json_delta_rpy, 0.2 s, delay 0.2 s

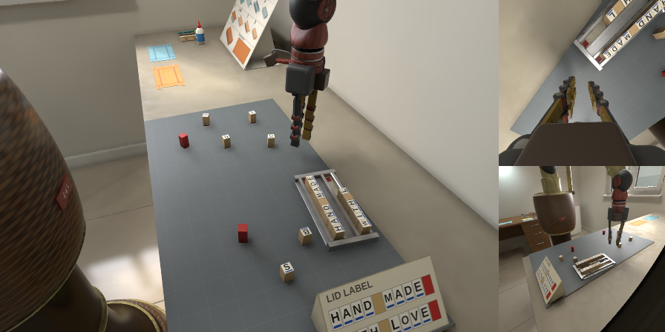R 668 154 109, -1 -2 -100, -66 -76 2, 27. Camera 443 -407 522, 14 75 -65, 98 -20 -2

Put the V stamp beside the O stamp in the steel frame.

{"arm": {"position": {"x": -13.4, "y": 32.1, "z": -9.4}, "rotation": {"roll": 0.0, "pitch": -0.3, "yaw": 9.2}}}
